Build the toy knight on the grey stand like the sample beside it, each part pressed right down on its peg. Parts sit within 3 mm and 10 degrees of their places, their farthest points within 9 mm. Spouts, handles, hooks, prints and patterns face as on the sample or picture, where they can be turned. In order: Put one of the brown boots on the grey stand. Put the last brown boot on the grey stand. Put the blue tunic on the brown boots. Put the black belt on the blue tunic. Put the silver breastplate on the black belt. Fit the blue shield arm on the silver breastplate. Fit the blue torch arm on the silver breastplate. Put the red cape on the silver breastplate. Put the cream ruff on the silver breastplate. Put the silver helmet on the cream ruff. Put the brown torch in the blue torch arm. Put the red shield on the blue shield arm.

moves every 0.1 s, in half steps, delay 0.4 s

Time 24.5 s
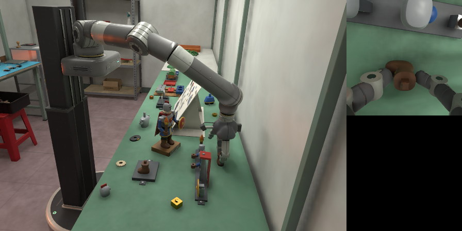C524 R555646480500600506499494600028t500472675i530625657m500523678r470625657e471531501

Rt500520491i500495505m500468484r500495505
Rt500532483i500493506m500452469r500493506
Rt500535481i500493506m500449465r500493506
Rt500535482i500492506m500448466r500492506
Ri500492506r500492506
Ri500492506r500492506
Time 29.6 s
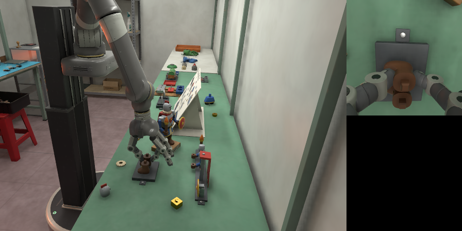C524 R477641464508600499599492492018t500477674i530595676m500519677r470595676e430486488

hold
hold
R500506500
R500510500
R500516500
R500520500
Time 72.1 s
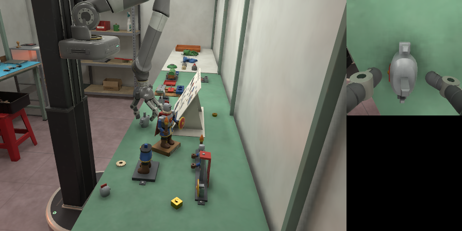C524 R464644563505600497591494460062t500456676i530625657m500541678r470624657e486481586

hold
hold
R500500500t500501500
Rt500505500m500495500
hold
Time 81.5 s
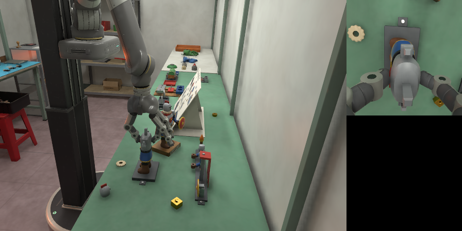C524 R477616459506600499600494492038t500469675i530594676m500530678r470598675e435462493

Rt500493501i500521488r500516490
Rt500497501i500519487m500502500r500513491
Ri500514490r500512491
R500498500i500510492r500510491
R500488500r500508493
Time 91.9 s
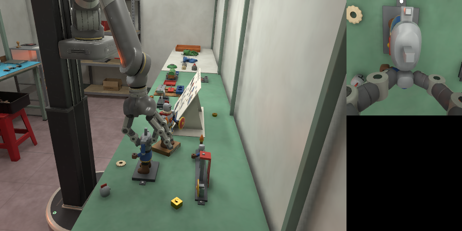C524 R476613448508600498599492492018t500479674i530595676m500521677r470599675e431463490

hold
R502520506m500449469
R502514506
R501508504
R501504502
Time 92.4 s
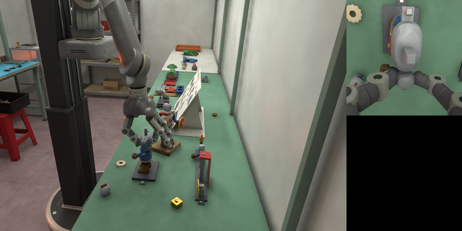C524 R476613448508600498599492492018t500480674i530595676m500521676r470599675e431464490

R501504502
hold
hold
R501508504
R501514504
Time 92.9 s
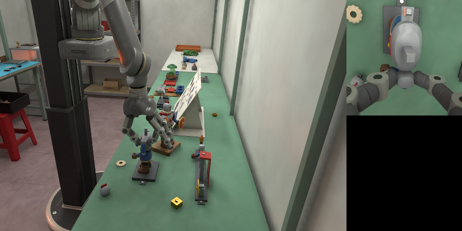C524 R476613448508600499599492492018t500480674i530595676m500521677r470599675e430463490

R502518506
R503524508
R501528509
R501532509
R502532511
R502530511
R501524509
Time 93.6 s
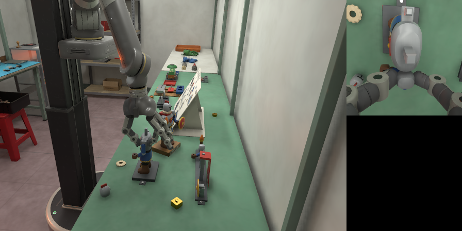C524 R476613448508600498599492492018t500480674i530595676m500521676r470599675e431464490

R501520509
R502514506
R501510504
R501506504
R501502502
R501502502
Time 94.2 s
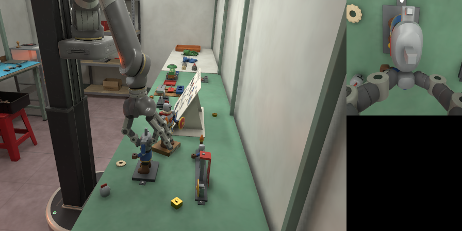C524 R476614448508600498599492492018t500480674i530595676m500521676r470599675e431464490

hold
hold
R501500502t500518493m500471488
Rt500499500m500499500
Rt500499500m500501500
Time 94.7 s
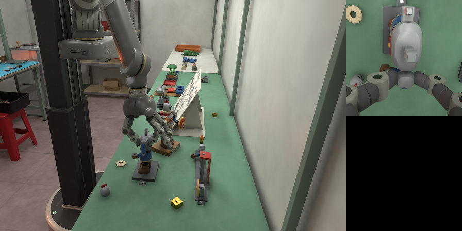C524 R476613448508600499599492492019t500479674i530595676m500521677r470599675e431464490

R499500503t500498500m500502500
Rt500497500m500503500
Rt500493500i500509496m500505500r500507496
Rt500491500i500517491m500506500r500514491
Rt500493501i500517491r500515491
Ri500516489r500514490
Ri500514489r500513490
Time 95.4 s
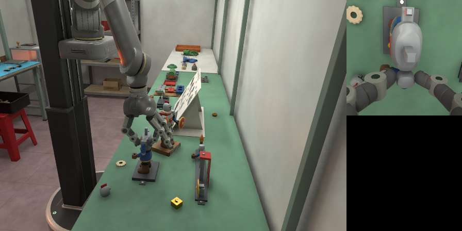C524 R476613449508600499599492492030t500474675i530599674m500527678r470602673e430463490

R500498500t500497500i500511491m500502500r500510492
R500488500t500497500i500508494
R500472500i500504497r500503497
R501450502
R505436504
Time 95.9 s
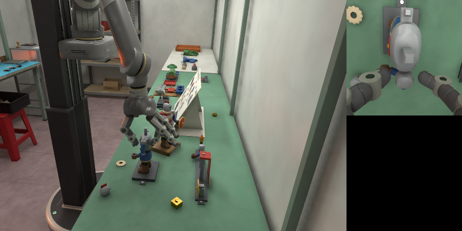C524 R476613449508600499599492492039t500468676i530620660m500531678r470622660e430463490

R520434511i500501499r500503497
R538444520498502501500
R563468532i500503497
R583492543498500501500
R593510548496500501500
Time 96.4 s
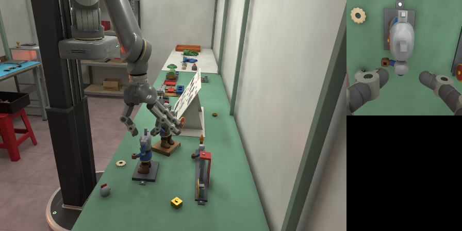C524 R479597450508600498599492492043t500466676i530622659m500532678r470621660e428454496

R596522553r500504496
R598526555496502501500
R598526552494502499500
R596530553494500499500
R593534551
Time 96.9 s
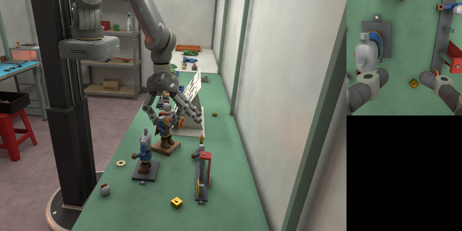C524 R503598463507600496599493491043t500466676i530622659m500532678r470622660e443455504

R585546546496500498500
R573562540496500498500
R551568528497500499500
R530564516r500505496
R512548507
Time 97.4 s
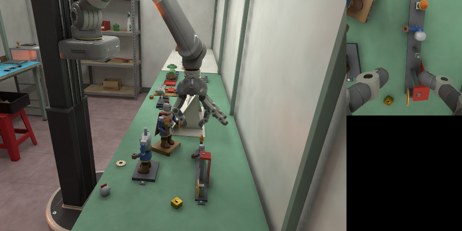C524 R528609476507599492599492490043t500466676i530622659m500532678r470622660e463465513

R503532501r500503497
R500516500499500498500
hold
hold
hold
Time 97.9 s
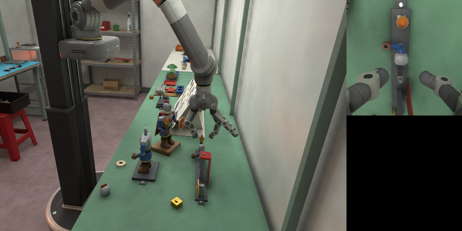C524 R534623480507599491599492490043t500466676i530622659m500532678r470625656e472478515

hold
R497512499500498500500
R497526502503498501500
R498542501503498501500
R500548500
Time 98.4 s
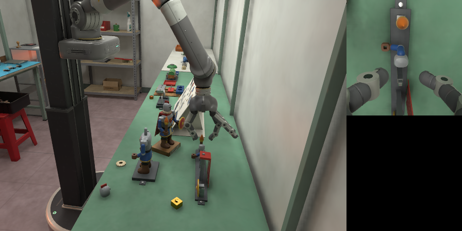C524 R534623480507599491599492490043t500466676i530622659m500532678r470625656e472478515

R498542501
R501526502
R500512500
hold
hold
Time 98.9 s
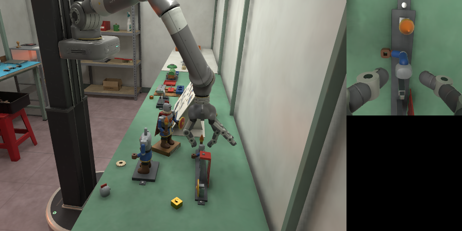C524 R534633480507599492599492492043t500466676i530622659m500532678r470625656e474486512

hold
Rt500504500i500503498m500496500
hold
Rt500504500
Rt500504500m500496500
Rt500504500m500496500
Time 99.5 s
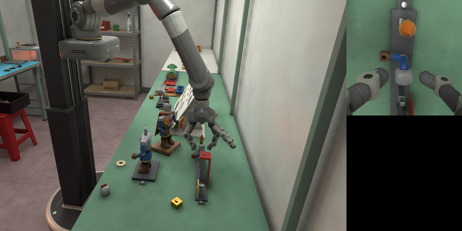C524 R534635480507599492599492492042t500466676i530623659m500531678r470625656e475488512

Rt500504500m500496500
Rt500504500m500496500
Rt500504500m500496500
Rt500504500m500496500
Rt500504500m500496500
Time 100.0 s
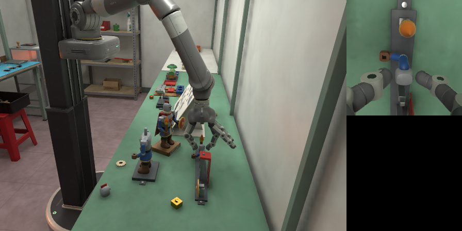C524 R534635480507599492599492492029t500472675i530625657m500525678r470625656e475488512

Rt500499500m500499500r500499501
Rt500513496i500496503m500479492r500496504
Rt500526488i500493506m500460479r500493506
Rt500536481i500493506m500449467r500493506
Ri500492506m500451468r500492506
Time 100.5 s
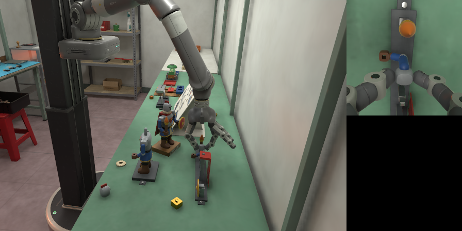C524 R534635480507599492599492492023t500476676i530625657m500522678r470625656e475488512

Rt500535481i500492506m500449467r500492506
Rt500535482i500492506r500492506
Ri500492505r500492505
Ri500492505r500492505
R500494500i500492505r500492505
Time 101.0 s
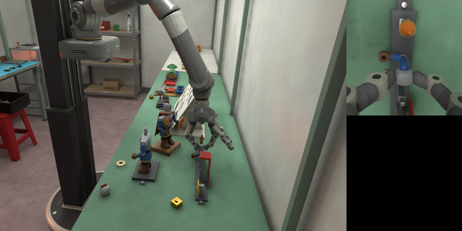C524 R534635480507599492599492492018t500478674i530615665m500520677r470615665e475488512

R500486500i500492505r500492505
R500472500i500492504r500493504
R500458500e487468499
R500436500e481454501
R500416500i500496501r500498501
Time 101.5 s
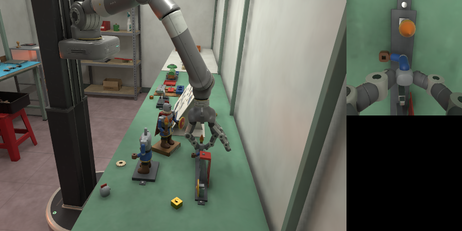C524 R534633480507599492599492492018t500478674i530602673m500520677r470602673e474486513

R489402498
R468394495
R446400491503500501500
R423414487506500501500
R406432482506500501500
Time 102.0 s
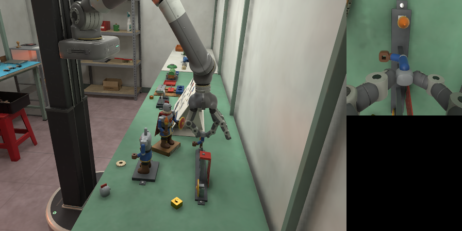C524 R533614480508599491599492492018t500478674i530595676m500520677r470598675e468471514

R394448480506500501500
R390462481506500501500
R384478480506500501500
R386494481506502501500
R392508479506502501500
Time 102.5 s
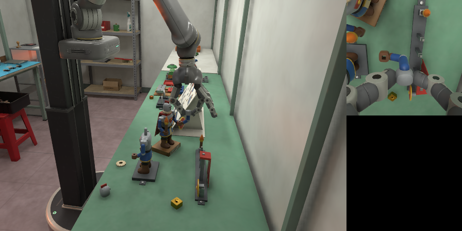C524 R508591475508600495599491492018t500478674i530594676m500520677r470598675e448450514

R414522484506500501500
R443536491
R469552494
R489566498501500502500
R497564499
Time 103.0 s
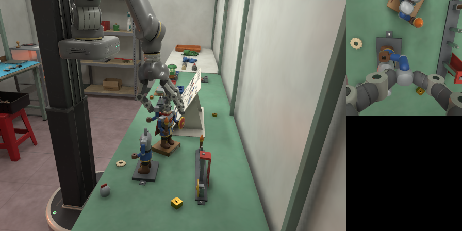C524 R480592471509600499599491491018t500478674i530594676m500520677r470598675e430443509

R500546500
R500524500
hold
hold
R500500500
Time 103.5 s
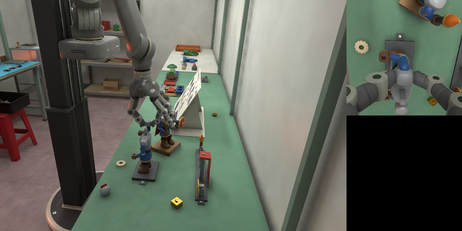C524 R477607470508600500599492491018t500478674i530594676m500520677r470598675e434452501

hold
R501502502
R499506503500498500500
R498508501
R498510501
R500510500
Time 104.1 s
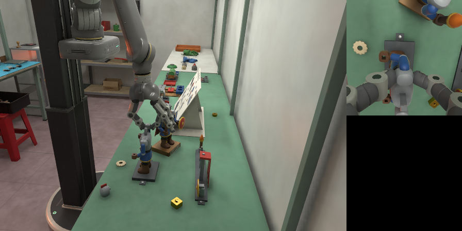C524 R478608470508600500599492491018t500478674i530594676m500520677r470598675e435452501

R500508500
R500508500
R500508500
R500510500
R500510500
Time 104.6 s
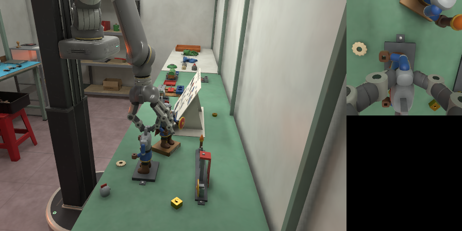C524 R477611470508600500599492492018t500478674i530594676m500520677r470598675e435454500

R500506500
R500502500
hold
hold
R500506500
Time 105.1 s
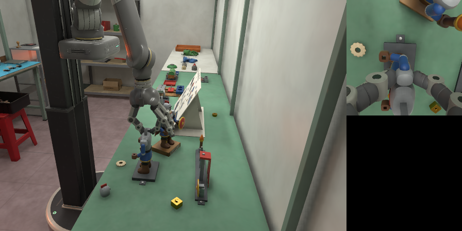C524 R477613470508600500599492492018t500478674i530594676m500520677r470598675e436456499

R499512498
R501516497
R499520496t500533483m500448466r500499500
R499524496t500534482m500449467
R501528494
R500526493t500534483m500449468r500498501
hold
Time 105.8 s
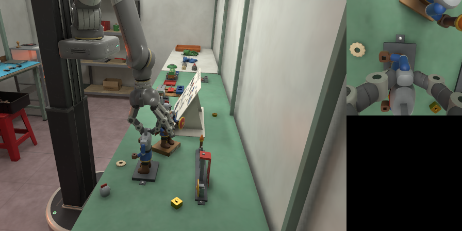C524 R477613470508600499599492492018t500479674i530594676m500520677r470598675e437456498

R501520494
R501512497
R501508497
R502502499
R500502500
